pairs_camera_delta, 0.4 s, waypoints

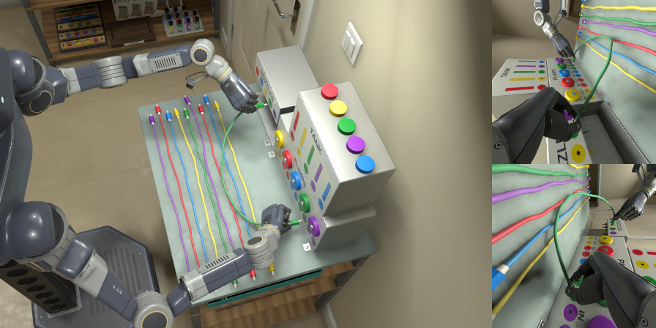R 121 176 1397, 64 19 75, -29 -84 46, 0, tips 15 34 125, 16 54 126, 7 45 64, -10 43 57, -22 41 52. L 22 -183 1473, 62 20 76, -29 -84 46, 0, tips 15 -37 124, 16 -56 125, 7 -45 63, -10 -43 56, -22 -42 51. Base. Camera 2194, 6 -50 -87

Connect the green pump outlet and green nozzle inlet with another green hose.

R: position x=+12 y=-7 z=+5 grip=-1 thumb thumb_x=+1 thumb_y=+11 thumb_z=-3 index index_x=+2 index_y=-10 index_z=-3 middle middle_x=+0 middle_y=+0 middle_z=+0 ring ring_x=+0 ring_y=+0 ring_z=+0 little little_x=+1 little_y=+1 little_z=-1 | L: position x=+13 y=-4 z=-1 thumb thumb_x=+2 thumb_y=-14 thumb_z=-5 index index_x=+3 index_y=+15 index_z=-6 ring ring_x=+0 ring_y=+0 ring_z=+0 little little_x=+0 little_y=+0 little_z=+0 | base forward=+0 left=+0 turn_left=+0.0
